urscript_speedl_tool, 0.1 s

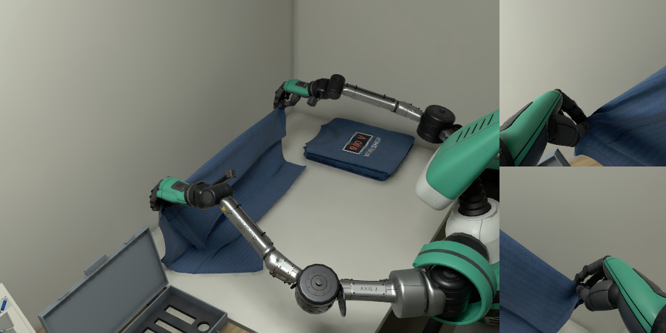R 69 1011 1811, -44 86 27, -72 -52 46, 0, tips 19 51 120, 30 58 126, 4 53 124, -12 50 122, -28 52 109. L -265 1009 1289, -43 86 28, 73 51 -45, 0, tips 16 -46 121, 16 -62 126, 4 -59 125, -13 -53 122, -28 -55 109. Base. Camera 1255, -2 57 82, 100 4 0

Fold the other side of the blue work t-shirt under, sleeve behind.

speedl(in_tool([0.000, 0.000, 0.000, 0.00, 0.00, 0.00]), a=5) # right
rq_move(255) # right
set_thumb([0.000, 0.000, 0.000]) # right
set_index([0.000, 0.000, 0.000]) # right
set_middle([0.000, 0.000, 0.000]) # right
set_ring([0.000, 0.000, 0.000]) # right
set_little([0.000, 0.000, 0.000]) # right
speedl(in_tool([0.000, 0.000, 0.000, 0.00, 0.00, 0.00]), a=5) # left
rq_move(255) # left
set_thumb([0.000, 0.000, 0.000]) # left
set_index([0.000, 0.000, 0.000]) # left
set_middle([0.000, 0.000, 0.000]) # left
set_ring([0.000, 0.000, 0.000]) # left
set_little([0.000, 0.000, 0.000]) # left
set_base([0.000, 0.000, 0.00])
